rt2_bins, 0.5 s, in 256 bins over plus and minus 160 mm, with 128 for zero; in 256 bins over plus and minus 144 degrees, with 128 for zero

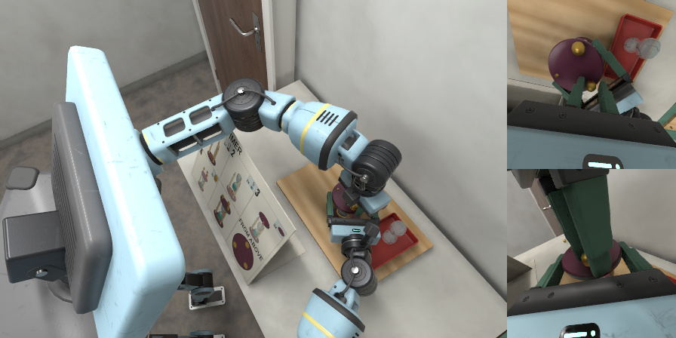R 613 188 133, 16 98 -14, 99 -17 -1, 95. L 611 152 163, -1 0 -100, 42 -91 0, 27. Base. Camera 402 -124 886, -4 50 -86, 99 -9 -10

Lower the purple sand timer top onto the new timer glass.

0 128 128 128 128 128 128 60 128 128 128 128 128 182 193 128 128 128
